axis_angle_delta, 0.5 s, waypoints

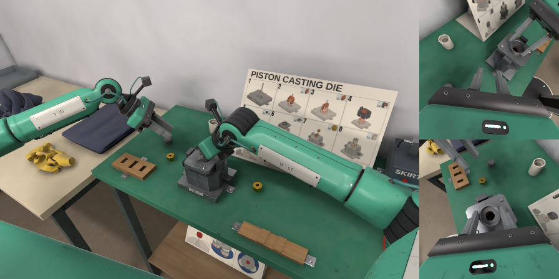R 620 49 123, 30 60 -74, 89 -46 -1, 49. L 659 185 150, 23 -64 -73, -94 -34 0, 30. Base. Camera 89 -202 622, 73 32 -61, 34 -94 -9

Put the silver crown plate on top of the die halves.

right position: 0.1 0.2 -0.1; rotation: 0.68 0.73 0.03 0.1; gripper: 3.9
left position: 0.0 0.0 0.0; rotation: 0.99 -0.11 0.09 0.1
base: 0.0 0.0 0.0
